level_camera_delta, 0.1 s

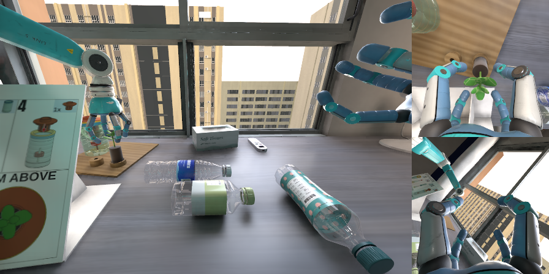R 189 -35 193, -77 -42 48, 53 -1 85, 79, tips 0 -46 123, 46 0 123, 0 46 123, -46 0 123. L -309 140 431, 0 100 -1, 61 1 79, 63, tips 0 38 123, 39 0 123, 0 -38 123, -38 0 123. Base. Head 32 18. Camera 252, 0 31 95, 100 0 0

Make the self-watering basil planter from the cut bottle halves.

R500500500500500500501t500500500i500500500m500500500r500500500 L500527500500500500491t500495500i495500500m500505500r505500500 E499500
